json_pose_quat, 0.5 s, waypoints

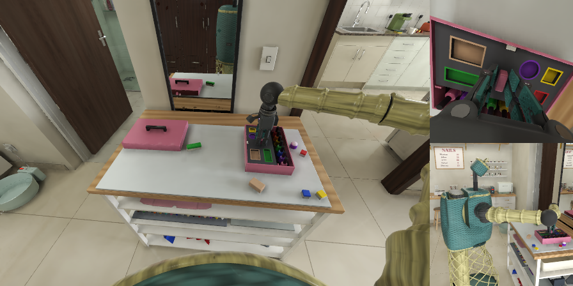R 703 -297 85, -1 0 -100, 98 -22 -1, 26. Base. Head -7 43. Camera 133 -11 617, 73 -9 -68, -12 -99 0
{"arm": {"position": [0.703, -0.297, 0.085], "rotation": [0.002, -0.781, -0.624, 0.003], "gripper": 0.026}, "base": [0.000, 0.000, 0.000], "head": [-0.119, 0.745]}

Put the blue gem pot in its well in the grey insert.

{"arm": {"position": [0.703, -0.298, 0.096], "gripper": 0.023}}
